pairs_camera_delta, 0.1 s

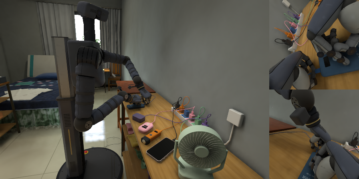R 10 116 1101, 5 64 77, 86 -41 29, 0, tips 21 43 81, 19 37 120, 6 43 75, -10 40 66, -21 35 61. L 94 130 1142, 8 91 41, -64 -27 72, 0, tips 13 -39 106, 19 -52 109, 7 -45 63, -10 -43 56, -22 -42 51. Base. Camera 442, 3 -96 -28

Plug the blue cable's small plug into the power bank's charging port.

R: position x=-2 y=+20 z=+4 rotation rx=+0.5 ry=+2.0 rz=-1.5 thumb thumb_x=+0 thumb_y=+1 thumb_z=+0 index index_x=-3 index_y=+11 index_z=+5 middle middle_x=+0 middle_y=+0 middle_z=+0 ring ring_x=+0 ring_y=+0 ring_z=+1 little little_x=+0 little_y=+0 little_z=+0 | L: position x=-6 y=+3 z=-2 rotation rx=-0.3 ry=+0.1 rz=+0.5 grip=+1 thumb thumb_x=+5 thumb_y=-13 thumb_z=-8 index index_x=+3 index_y=+14 index_z=-11 middle middle_x=+0 middle_y=+0 middle_z=+1 ring ring_x=+0 ring_y=+1 ring_z=+0 little little_x=+0 little_y=+0 little_z=+0 | base forward=+0 left=+0 turn_left=+0.0
